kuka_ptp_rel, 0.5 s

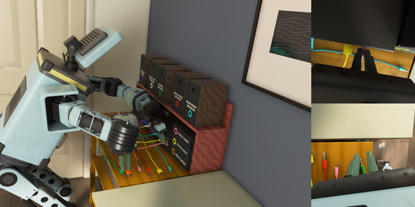R joints 124 67 -113 143 -110 99 -23, 318 -340 820, 0 -38 -93, -98 -19 7, 19. L joints 114 -10 -96 59 69 -68 75, 604 -138 821, 37 -14 -92, -1 -99 15, 9. Torso joints 362. Base. Camera -69 -1401 1537, 41 85 -33, 91 -40 9

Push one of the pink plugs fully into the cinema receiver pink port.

R: PTP_REL {A1 0.06, A2 -0.87, A3 0.46, A4 0.34, A5 0.72, A6 0.39, A7 1.09}
L: PTP_REL {A1 0.77, A2 1.33, A3 1.21, A4 4.53, A5 0.85, A6 -2.46, A7 2.15}
L: GRIP(20.2)
SET_base({forward 0.4, left 0.0, turn_left 0.02})
